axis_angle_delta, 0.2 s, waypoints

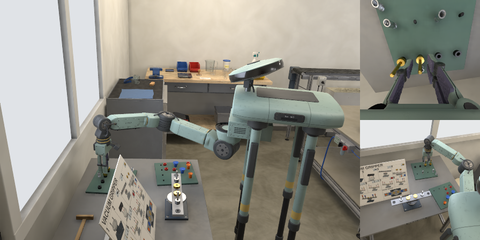R 818 181 63, 0 0 -100, -4 100 0, 34. Base. Camera 183 1428 860, 19 -91 -36, -98 -21 4

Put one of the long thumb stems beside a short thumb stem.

position: 0.0 0.0 -1.7; rotation: 0.87 -0.37 -0.33 0.1
base: 0.0 0.0 0.0
